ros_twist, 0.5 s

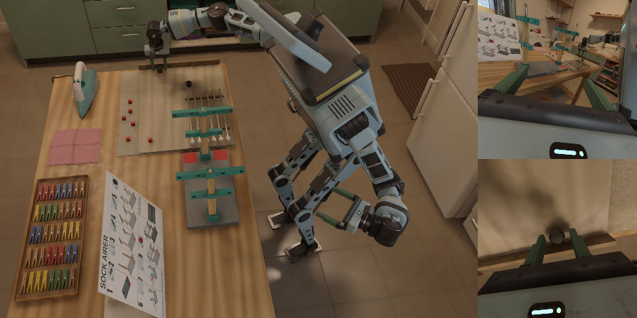R 499 -664 34, 1 0 -100, 96 -26 1, 47. L 214 422 186, 56 -83 -1, -83 -56 0, 110. Base. Camera 832 1089 1384, -26 -60 -76, -92 38 2

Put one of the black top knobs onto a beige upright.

right_twist: {linear: {x: 0.000, y: 0.000, z: -0.010}, angular: {x: 0.00, y: 0.00, z: 0.00}}
right_gripper: {position: 0.007}
left_twist: {linear: {x: 0.000, y: 0.000, z: 0.000}, angular: {x: 0.00, y: 0.00, z: 0.00}}
left_gripper: {position: 0.110}
cmd_vel: {linear: {x: 0.000, y: 0.000}, angular: {z: 0.000}}
